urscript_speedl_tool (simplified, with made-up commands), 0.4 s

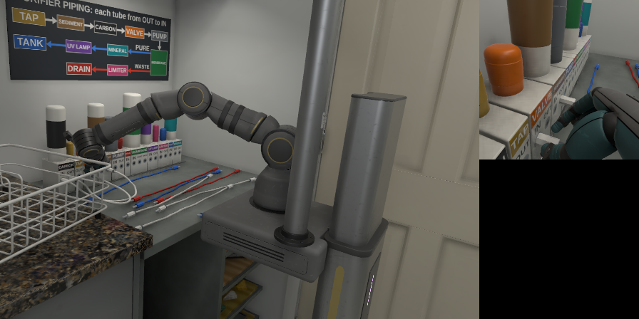R -440 386 1141, -54 76 35, 54 0 84, 8, tips 12 27 104, 13 57 106, 5 38 53. Base. Camera 447, 2 26 97, 100 -9 0

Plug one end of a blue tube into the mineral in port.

speedl(in_tool([0.006, 0.140, -0.097, -0.23, 0.07, 0.35]), a=5)
rq_move(217)
set_thumb([0.000, 0.000, 0.000])
set_index([0.000, -0.005, -0.001])
set_middle([0.000, -0.003, 0.016])
set_base([0.000, 0.000, 0.000])
